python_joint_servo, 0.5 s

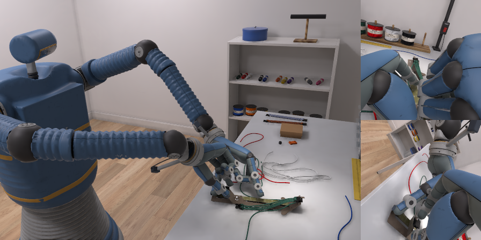R joints 96 20 77 55 -43 -41 -89, 926 -23 66, 52 15 -84, -11 99 10, 15, tips 26 46 198, 28 104 200, 11 70 120, -18 65 107. L joints 116 -1 12 72 -47 17 82, 958 12 35, 23 -69 -69, -97 -24 -9, 96, tips 26 10 198, 27 -154 201, 11 -70 120, -18 -65 106. Torso joints 58. Camera 1230 -939 729, -43 82 -39, 89 44 -4
right.servo_j([1.679, 0.343, 1.346, 0.966, -0.759, -0.721, -1.557])
right.gripper.move(0.015)
right.move_thumb(0.026, 0.046, 0.198)
right.move_index(0.028, 0.104, 0.200)
right.move_middle(0.011, 0.070, 0.120)
right.move_ring(-0.018, 0.065, 0.107)
left.servo_j([2.026, -0.020, 0.218, 1.256, -0.824, 0.302, 1.424])
left.gripper.move(0.096)
left.move_thumb(0.026, 0.010, 0.198)
left.move_index(0.027, -0.154, 0.201)
left.move_middle(0.011, -0.070, 0.120)
left.move_ring(-0.018, -0.065, 0.106)
torso.move(0.058)

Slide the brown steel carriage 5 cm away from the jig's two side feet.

right.servo_j([1.679, 0.342, 1.346, 0.966, -0.760, -0.721, -1.557])
right.gripper.move(0.007)
right.move_thumb(0.027, 0.050, 0.198)
right.move_index(0.030, 0.094, 0.200)
right.move_middle(0.010, 0.070, 0.119)
left.servo_j([2.026, -0.020, 0.219, 1.256, -0.825, 0.300, 1.425])
left.move_thumb(0.026, 0.010, 0.197)
left.move_index(0.027, -0.159, 0.200)
